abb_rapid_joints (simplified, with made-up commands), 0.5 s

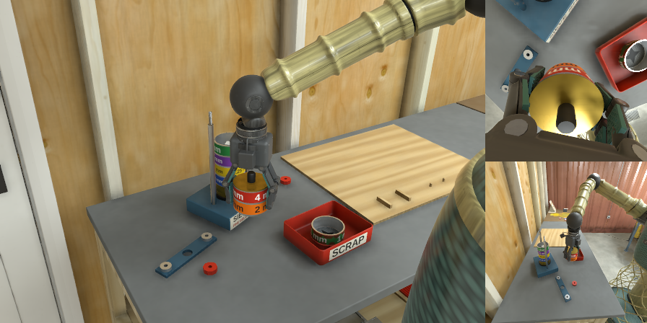R joints 119 21 56 106 -68 -63 -67, 686 17 156, 0 0 -100, -67 -74 0, 76. Torso joints 639. Camera -89 432 718, 78 -40 -48, -46 -89 0
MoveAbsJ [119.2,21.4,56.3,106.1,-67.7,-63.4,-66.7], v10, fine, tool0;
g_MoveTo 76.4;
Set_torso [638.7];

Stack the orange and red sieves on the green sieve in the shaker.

MoveAbsJ [123.4,26.9,58.4,100.9,-62.6,-71.8,-76.7], v300, fine, tool0;
g_MoveTo 70.7;
